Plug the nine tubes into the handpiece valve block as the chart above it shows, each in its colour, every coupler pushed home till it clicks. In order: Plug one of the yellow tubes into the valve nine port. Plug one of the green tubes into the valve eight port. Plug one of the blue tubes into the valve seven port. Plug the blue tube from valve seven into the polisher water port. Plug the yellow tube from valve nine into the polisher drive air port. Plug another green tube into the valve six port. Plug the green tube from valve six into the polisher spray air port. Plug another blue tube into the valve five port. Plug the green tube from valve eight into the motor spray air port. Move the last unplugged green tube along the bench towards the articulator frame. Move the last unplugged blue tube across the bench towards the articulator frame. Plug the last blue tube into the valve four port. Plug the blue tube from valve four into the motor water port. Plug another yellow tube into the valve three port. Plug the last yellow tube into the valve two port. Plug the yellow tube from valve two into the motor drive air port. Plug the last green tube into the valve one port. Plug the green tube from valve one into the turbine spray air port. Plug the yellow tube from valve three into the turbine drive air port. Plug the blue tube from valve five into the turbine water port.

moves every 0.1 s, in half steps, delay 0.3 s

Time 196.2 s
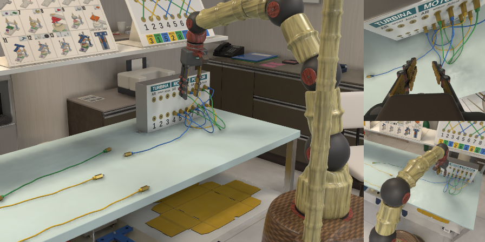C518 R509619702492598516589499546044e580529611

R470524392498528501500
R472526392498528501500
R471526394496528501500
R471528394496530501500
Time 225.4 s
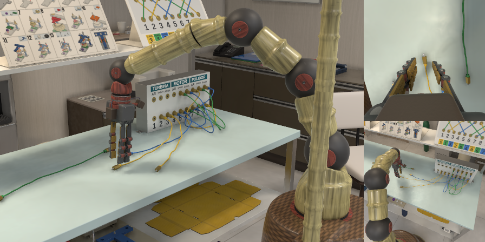C518 R450652623494600494428500569044e547543597

hold
hold
hold
hold
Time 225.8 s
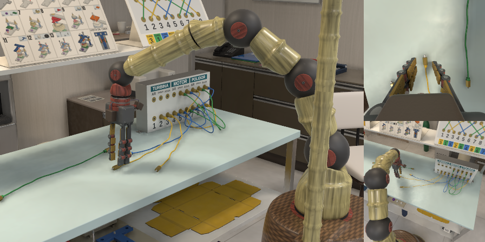C518 R450653622494600493425500566044e547543597

R504496501
R506496502
hold
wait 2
R503500503500498500480
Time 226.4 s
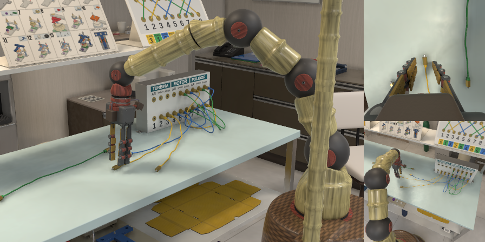C518 R450653623493600493425499566044e547543597

R506504508
R507512512498496499500
R507516510
R504518507
R504516501
R502512499
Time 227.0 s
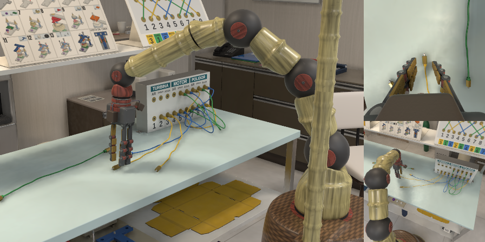C518 R450654624494600493424500565043e547543598

R502508499
hold
R502504501500498500476
hold
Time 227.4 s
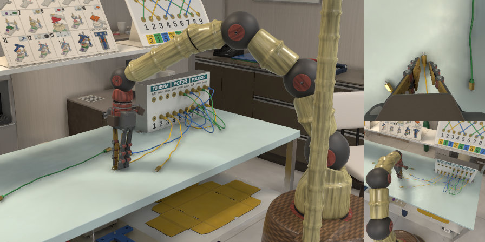C518 R451658625494600492424500565024e545545599

hold
hold
hold
hold
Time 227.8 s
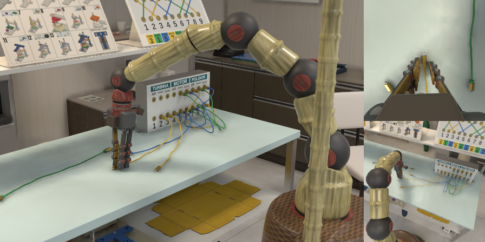C518 R451658625495600492423501564024e545545599

hold
R502500501501500502500
hold
hold
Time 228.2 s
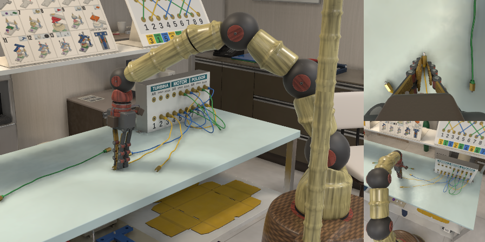C518 R451658625495600492423501564014e545545599

hold
hold
R504492501
R505482504
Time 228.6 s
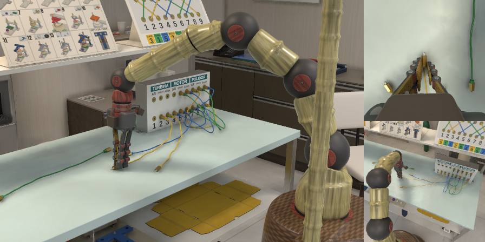C518 R451658625494600493423500564013e545545599

R511468513499504502500
R518458526499512502500
R531456546498520501500
R544458566498528499500
R552464583498534499500
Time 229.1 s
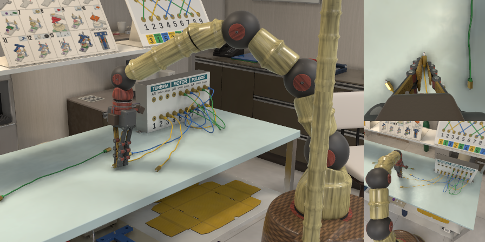C518 R452655627493600493425500566013e548543599

R555464592500538500500
R557462595499540502500
R557460593499540502500
R556456590499540502500
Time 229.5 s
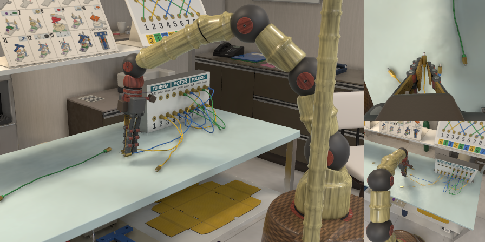C518 R459648638492599493437500578013e554540603

R556454590500540500500
R554450588500540500500
R554450588500540500500
R554448588502540501500
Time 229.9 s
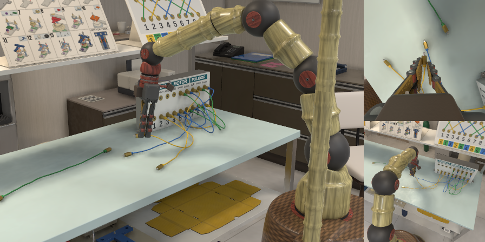C518 R471640660488599495465501594013e564536609

R556448590501540502500
R556450590501540502500
R556454590499540502500
R556462590502540501500
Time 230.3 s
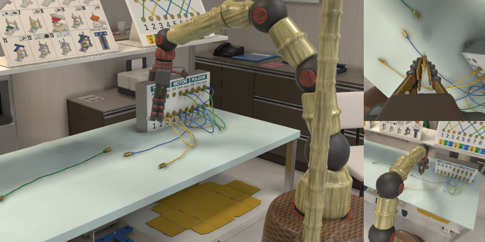C518 R481631676486599498490501599013e568534612

R557472593502540501500
R558484595502540501500
R558490597501540502500
R554498596501540502500
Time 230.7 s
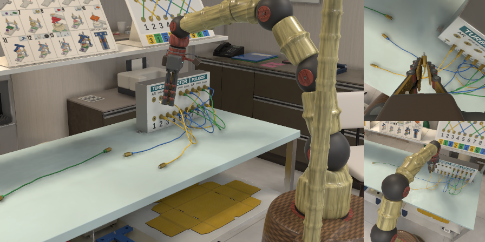C518 R492622694484599502518501598013e573534617

R546506590504540501500
R526516578504536501500
R504524566504532501500
R487528548502524501500
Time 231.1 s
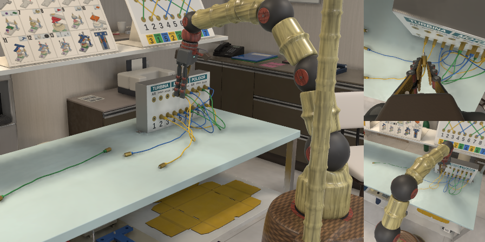C518 R503620714484599506545501589013e575537625

R479524531502516501500
R481512515
R488500507
hold
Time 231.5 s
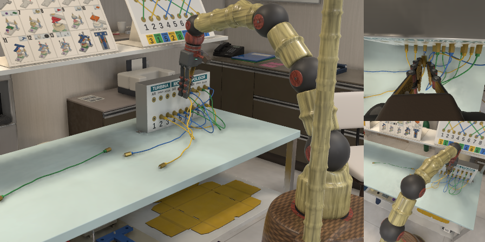C518 R506625729486598511565501576013e572542634

hold
hold
hold
hold
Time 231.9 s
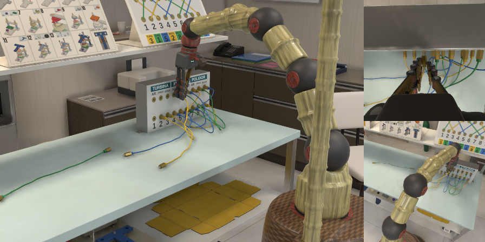C518 R503627732486598512567500574013e570545636

R499498496
R497498495
hold
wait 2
R500496500
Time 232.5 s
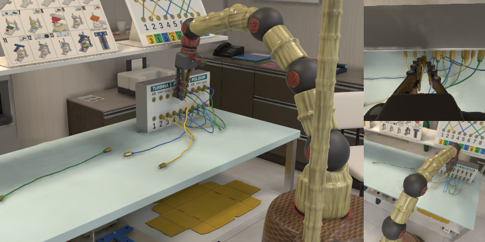C518 R502627731486598512567500574013e570545636

R497496503
R495496505
R492496506
R493488504
R495482505502500501500
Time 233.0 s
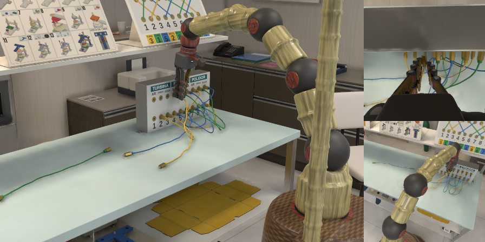C518 R502627732486598512567500574013e569545637

R492482506
R490484507
R489486509
R489490509
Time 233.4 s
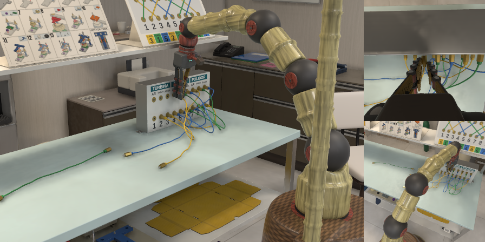C518 R501627733488599511567500574013e568547638

R489492509
R492494506
hold
R492496506
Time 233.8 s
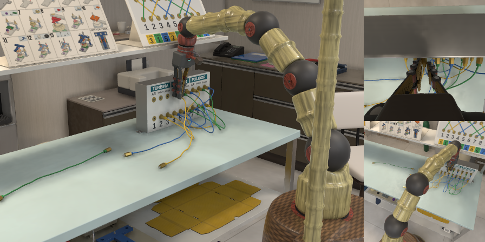C518 R500627734488599511567500574013e567548640

R492496508
R489494509
hold
R487494511
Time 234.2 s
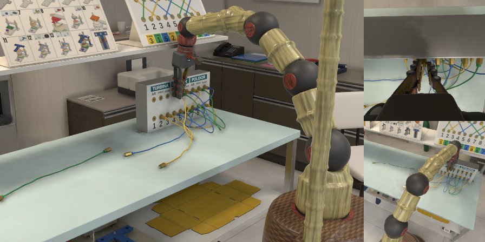C518 R500627734488599511567500574013e566549640

hold
hold
R489494509
hold
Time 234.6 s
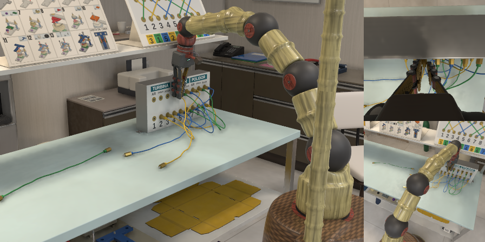C518 R500627734488599510567500574013e566550641

R492494508
R498494501
R503494497
R505494495
hold
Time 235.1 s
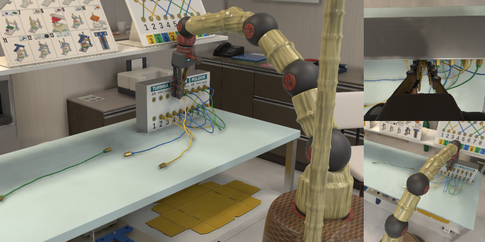C518 R499627734488599510567500574013e566549640

R504494495
hold
R504494495500500500510
hold
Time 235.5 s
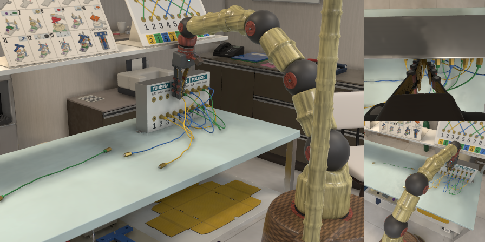C518 R500627734486598512567500574013e568547639

hold
hold
hold
hold
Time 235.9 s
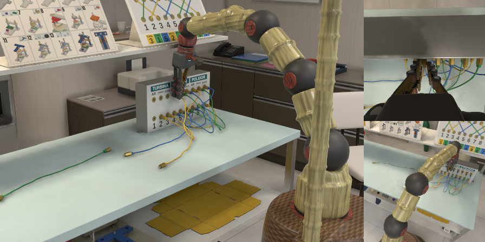C518 R500627734486598512567500574014e568547638

hold
R504496495
R511490489
R520478479
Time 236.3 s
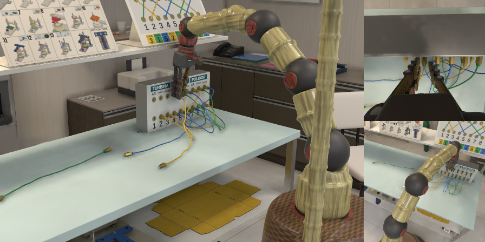C518 R500627734486598512567500574023e568547638

R523468469500502500521
R514462458500508500500
R498464449500514500500
R471474440498524499500
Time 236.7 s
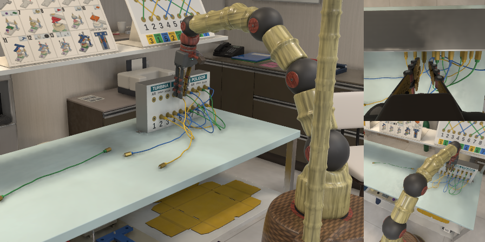C518 R503624730486598512567500574023e571543634

R450488432496530499500
R433498429496536499500
R429504428496538499500
R429512428496538499500
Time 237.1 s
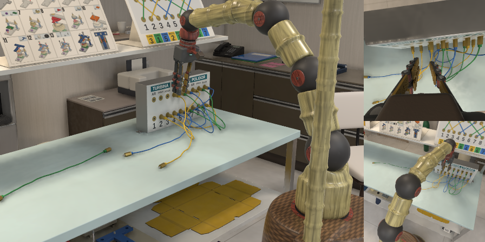C518 R498619719488598513578501563037e571539627

R433520429496538501500
R434530432496540501500
R437538437498540501500
R437544437497538503500
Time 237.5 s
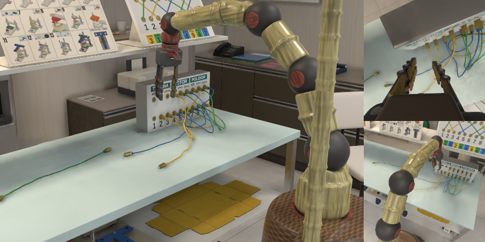C518 R485621706493599514590501543044e565539623

R437544437497538503500
R439544437497538503500
R436546439497538503500
R436544439497538503500
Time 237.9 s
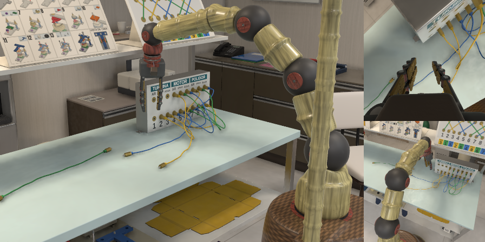C518 R472630693496599514599502516044e557542619

R437542437495538503500
R435536434497540503500
R433532434497540503500
R434530432497538503500
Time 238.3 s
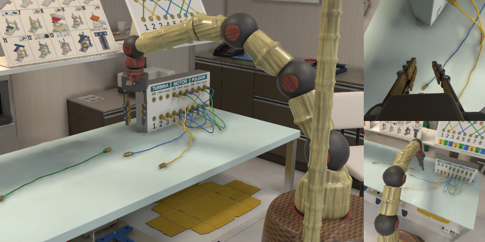C518 R458639680499599513599503488044e548547617

R435530434497536503500
R441528442499534504500
R449524452499528504500
R465518467499520504500
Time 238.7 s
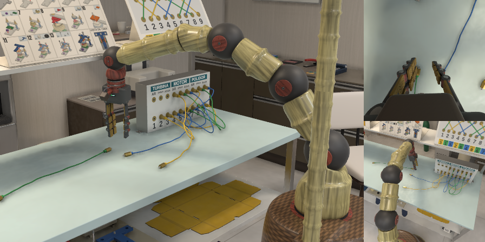C518 R442648665501599511591504458044e534556613

R482510483499512502500
R494502492
hold
R502496499499500502500
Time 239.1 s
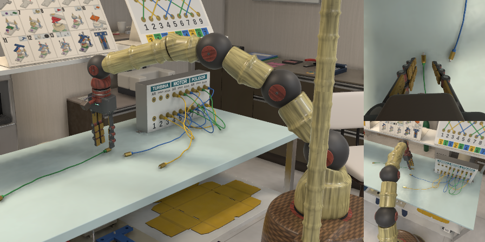C518 R433653657502599511583505444044e528562610

hold
hold
hold
hold
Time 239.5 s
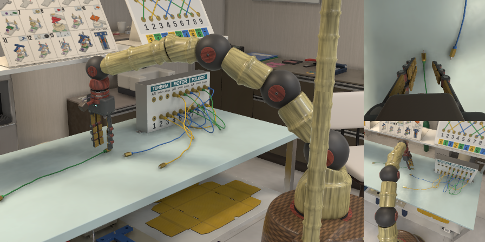C518 R433653657501599511582505443044e528562610

R506496502
R507496504
hold
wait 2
R500500500498500499480
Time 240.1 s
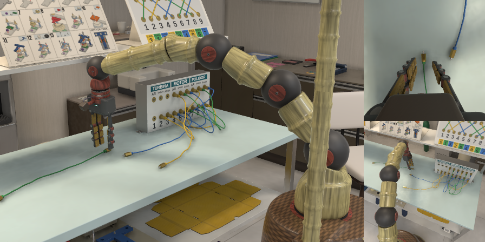C518 R433653658501599511582505443044e528562611

R499506502499502498500
R499514504497502497500
R499518504497502497500
R501518502497502497500
R504516501
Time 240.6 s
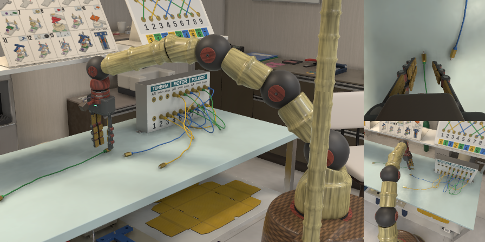C518 R433654658503599510582504443044e527564611

R504510499499500498500
R504504499
hold
hold
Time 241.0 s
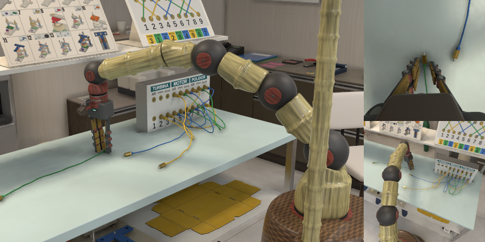C518 R433658658505600508581501442024e525567613

hold
R502502499498500499476
hold
hold
hold
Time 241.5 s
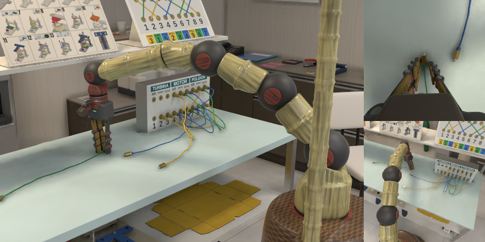C518 R433658658505600508581500442024e524568613

hold
hold
R504502499501500498500
hold
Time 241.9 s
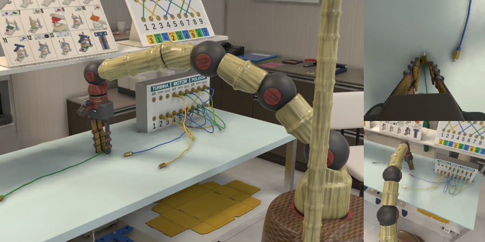C518 R432658658505600507581500442023e524568613

hold
hold
hold
hold
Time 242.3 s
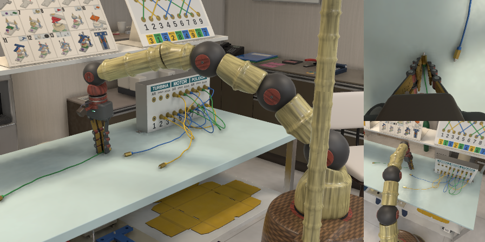C518 R432658658506600508581500442014e524568613

R505492497501500502500
R505482497503500505500
R510468501505496505500
R519458507506490508500
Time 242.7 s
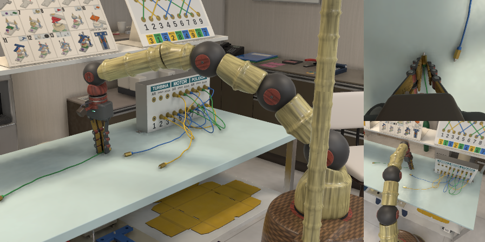C518 R432658658505600508581500442013e524568613

R537458517505482505500
R553460525503474503500
R565464535502466501500
R570466540502462499500
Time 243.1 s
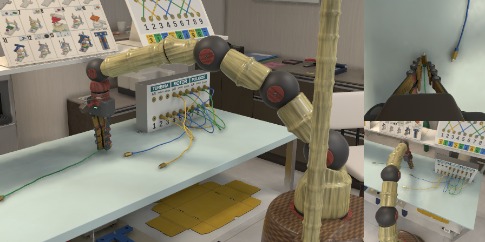C518 R435653659500599511584506446013e531559611

R571466543503460497500
R571466543503460497500
R570470547502460494500
R567474550501462496500
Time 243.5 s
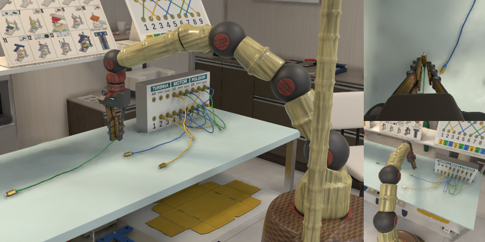C518 R446647665497599512593507465013e540552611

R565476556503462497500
R565476558503460497500
R565476558503460497500
R563480557505460497500
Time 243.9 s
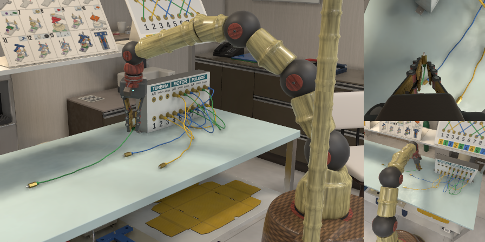C518 R459642674496599513600505493013e550545613

R565484558505460497500
R566488554505460497500
R568496554502462499500
R564502553504462499500
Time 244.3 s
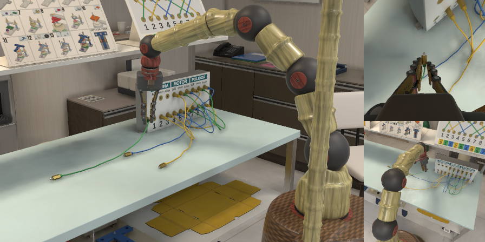C518 R474637688493599514597503525013e560540616

R551514549504460499500
R529522545504460499500
R503532542504464499500
R483538539504468499500
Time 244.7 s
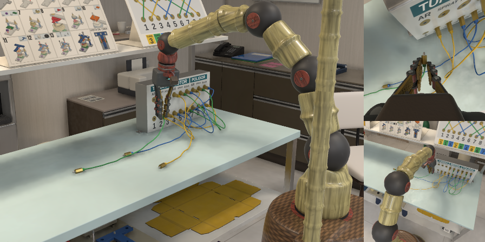C518 R485637698491599513588502548013e565539619

R474532532502478499500
R477520525502486501500
R485508517
R493500509
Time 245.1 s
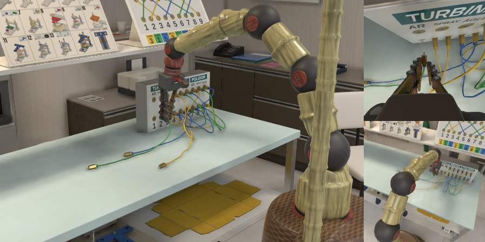C518 R486645707488598512571500571013e562544627

R497496503
R500496500
hold
R502498499500498500500
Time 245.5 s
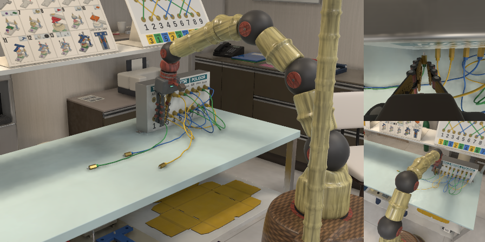C518 R483647711487598512568500573013e561546629

hold
hold
hold
hold
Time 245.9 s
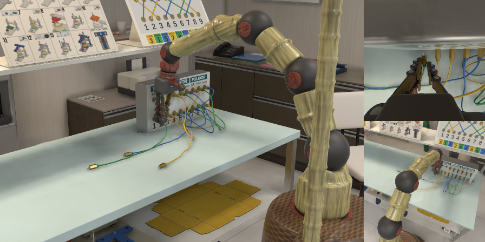C518 R483647711487598512568500574013e561547629

hold
R501496498
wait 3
R499496502
R496496507502502501500
R493496509
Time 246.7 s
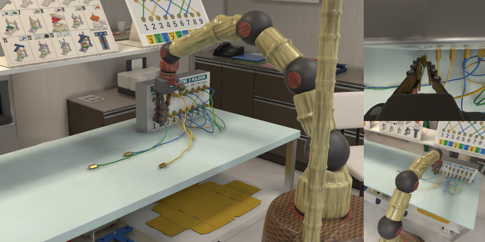C518 R483647711487598512567500574013e561547629

R494496507
R496488507
R496482507499500502500
R493480509
